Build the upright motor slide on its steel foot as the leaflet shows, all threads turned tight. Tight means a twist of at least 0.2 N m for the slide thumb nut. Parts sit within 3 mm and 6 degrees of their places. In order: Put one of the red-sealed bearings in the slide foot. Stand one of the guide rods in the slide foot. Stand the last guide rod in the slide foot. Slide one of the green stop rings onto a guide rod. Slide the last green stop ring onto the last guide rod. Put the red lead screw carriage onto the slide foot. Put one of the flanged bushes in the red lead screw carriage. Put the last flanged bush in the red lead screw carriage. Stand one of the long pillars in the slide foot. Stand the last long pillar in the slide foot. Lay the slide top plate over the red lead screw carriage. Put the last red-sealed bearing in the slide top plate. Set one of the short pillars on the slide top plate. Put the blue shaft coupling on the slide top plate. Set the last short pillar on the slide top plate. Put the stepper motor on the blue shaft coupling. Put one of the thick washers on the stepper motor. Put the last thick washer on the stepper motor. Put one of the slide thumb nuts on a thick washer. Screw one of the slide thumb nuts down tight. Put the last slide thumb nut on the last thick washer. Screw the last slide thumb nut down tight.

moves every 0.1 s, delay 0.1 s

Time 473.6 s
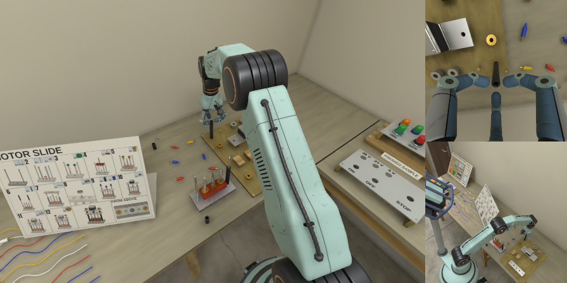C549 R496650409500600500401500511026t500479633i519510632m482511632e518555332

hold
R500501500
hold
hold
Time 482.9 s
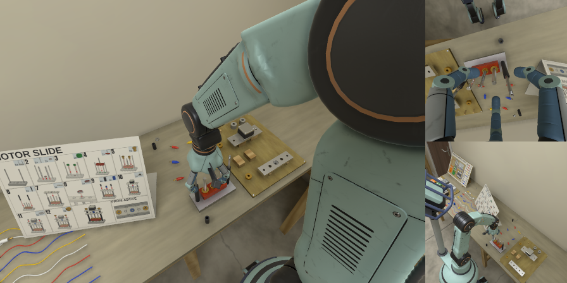C549 R495633327498600501402498521071t500458646i538522646m462522646e530512275

R550505499499514499500
R550507508500515499500t500498500
R546507520500515499500
R542507529499514499500
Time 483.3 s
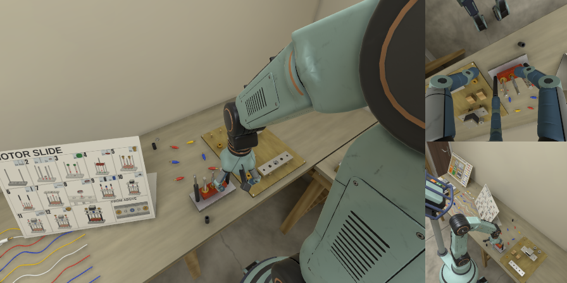C549 R517635328498600501409498541072t500457646i539522646m462522646e535510268

R540507535499514499500
R538507538500514499500
R537507538501513498500
R537507538501513498500
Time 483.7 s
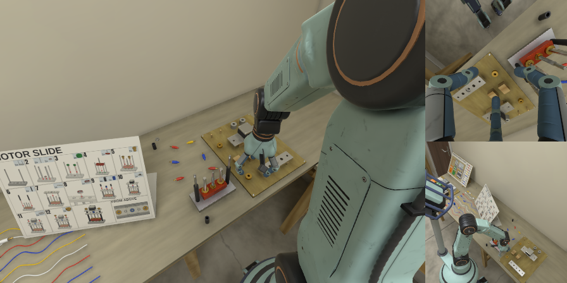C549 R534637343498600500420499560072t500456647i539522646m462522646e535513280

R536506538500513499500
R536507538500513499500
R536511537501513499500
R533515534501512499500
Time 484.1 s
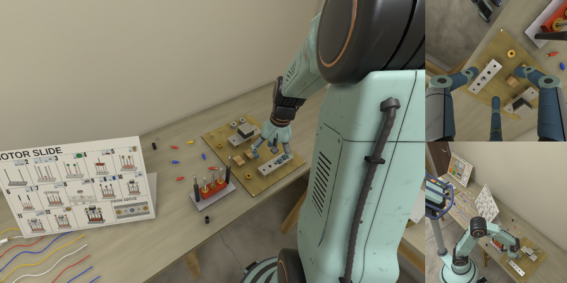C549 R550640359499600500433500574072t500456647i539522646m462522646e539518295

R527524528500510499500
R521532521500508499500
R512534513501505499500
R506531506
